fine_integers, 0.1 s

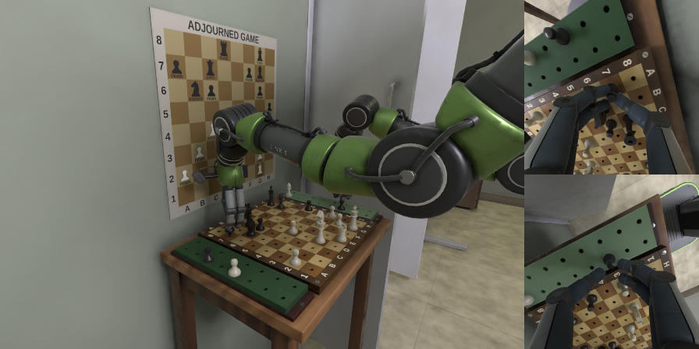R 519 -195 49, -11 2 -99, -92 38 11, 17, tips 0 -18 146, 12 16 147, -12 16 146. L 672 102 36, -8 8 -99, 84 -53 -11, 4, tips 0 11 145, 12 -10 147, -12 -9 146. Base. Camera 263 560 327, 55 -79 -28, -82 -57 0
51877,-19500,4860,17013,-25479,-1210,1684,0,-1754,14558,1152,1643,14689,-1151,1636,14638,67217,10226,3563,-26595,-14581,535,380,0,1096,14530,1151,-1042,14660,-1151,-947,14610,0,0,0

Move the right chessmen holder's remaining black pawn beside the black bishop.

51911,-19436,4788,17014,-25487,-1202,1685,0,-1780,14566,1151,1622,14703,-1151,1649,14633,67247,10147,3476,-26655,-14620,399,130,0,943,14487,1152,-932,14631,-1151,-983,14624,4,15,2
